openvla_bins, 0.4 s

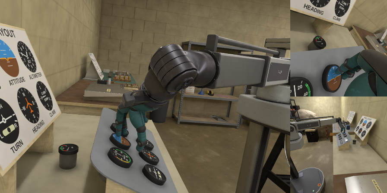R -38 103 555, -7 94 34, -58 -31 75, 67, tips 15 6 122, 24 88 123, 6 89 123, -9 31 77, -18 32 68. Base. Camera 368, 11 -98 -18

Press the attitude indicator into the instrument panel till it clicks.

126 132 128 128 128 128 182 128 129 128 128 128 128 128 128 128 128 128 128 128 128 130 128 128 128
